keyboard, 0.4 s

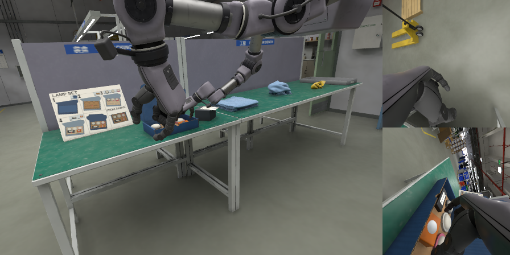R -72 339 1161, -31 83 46, -89 -7 -46, 56, tips 15 -2 124, 25 94 125, 5 44 74, -11 40 66, -27 37 60. L -100 132 402, -53 75 39, -79 -61 10, 24, tips 15 -19 124, 23 -74 125, 5 -43 74, -11 -41 66, -27 -38 59. Base. Camera 410, -2 33 94, 100 7 0

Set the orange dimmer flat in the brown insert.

R> f27 i1 j1 x1 L> x1
